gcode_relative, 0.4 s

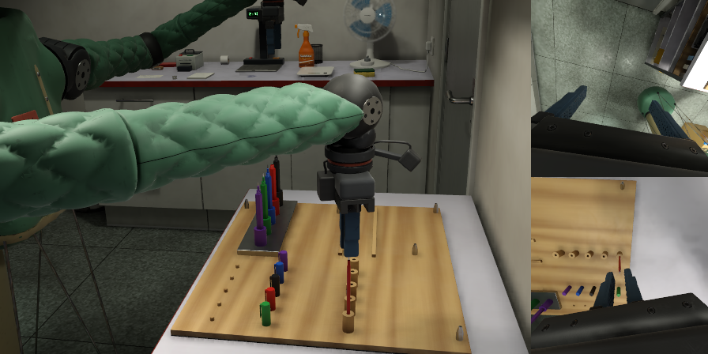R 807 -290 161, 0 0 -100, 25 -97 0, 18. L 538 692 320, 0 0 -100, 0 -100 0, 110. Base. Camera 842 -1095 555, -18 92 -34, 98 18 -4

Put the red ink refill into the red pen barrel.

T1 G91 G1 X0.8 Y-0.1 Z-17.5
